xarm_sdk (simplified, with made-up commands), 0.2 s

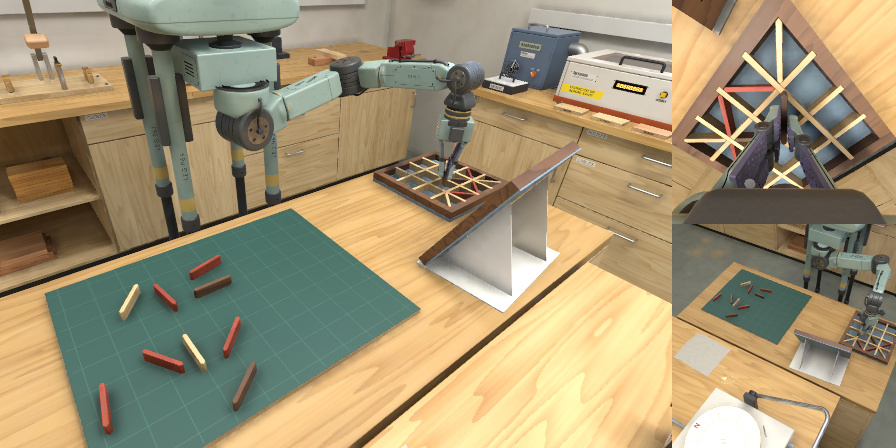R 547 428 77, 0 0 -100, -70 -72 0, 7. Base. Camera 1146 -441 548, -65 53 -55, 61 79 4
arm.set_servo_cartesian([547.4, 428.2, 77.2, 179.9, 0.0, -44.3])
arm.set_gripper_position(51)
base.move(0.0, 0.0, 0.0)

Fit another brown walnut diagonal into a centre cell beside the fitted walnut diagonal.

arm.set_servo_cartesian([545.9, 437.5, 70.2, 179.8, 0.3, -43.4])
arm.set_gripper_position(3)
base.move(-0.1, 0.0, 0.0)
